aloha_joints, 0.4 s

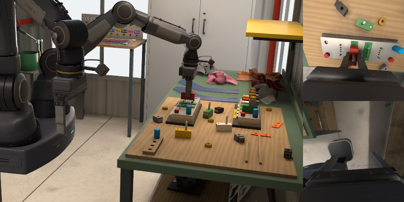R joints 86 -22 59 121 1 61 -23, 296 -315 204, 0 0 -100, -8 -100 0, 110. L joints 25 47 2 55 -21 71 -23, 564 473 99, 0 0 -100, -9 -100 0, 23. Torso joints 541. Base. Camera 626 -1330 562, -12 96 -27, 99 13 4
[0.443, 0.812, 0.040, 0.963, -0.367, 1.242, -0.409, 0.21, 1.500, -0.378, 1.038, 2.116, 0.020, 1.060, -0.393, 1.00, 0.541, 0.000, 0.000, 0.000]

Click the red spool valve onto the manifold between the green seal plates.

[0.441, 0.815, 0.041, 0.960, -0.367, 1.242, -0.409, 0.00, 1.501, -0.377, 1.039, 2.116, 0.019, 1.060, -0.392, 1.00, 0.541, 0.000, 0.000, 0.000]
